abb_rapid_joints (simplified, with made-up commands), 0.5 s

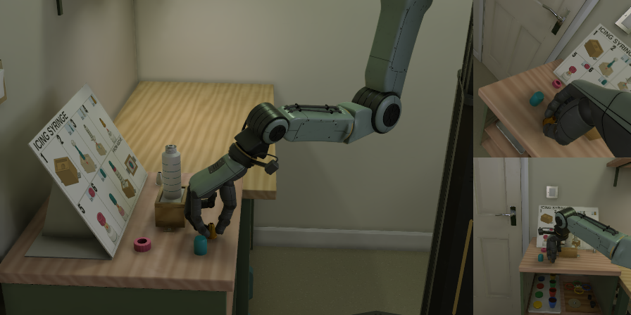R joints -52 6 96 -17 -70 28, 446 401 25, 0 0 -100, 91 42 0, 11, tips 20 39 148, 31 70 150, 8 70 150, -13 49 78. Torso joints 753. Camera 100 1519 703, 23 -89 -40, -97 -26 1
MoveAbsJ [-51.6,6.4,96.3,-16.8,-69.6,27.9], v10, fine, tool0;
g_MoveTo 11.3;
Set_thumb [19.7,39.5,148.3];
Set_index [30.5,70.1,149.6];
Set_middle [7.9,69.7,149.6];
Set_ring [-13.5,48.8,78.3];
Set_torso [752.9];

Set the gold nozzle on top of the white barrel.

MoveAbsJ [-47.7,9.7,109.0,-9.2,-82.8,13.6], v300, fine, tool0;
g_MoveTo 0.0;
Set_thumb [20.6,48.5,146.1];
Set_index [29.8,65.2,148.7];
Set_middle [7.9,65.8,147.9];
Set_ring [-13.5,48.8,72.7];
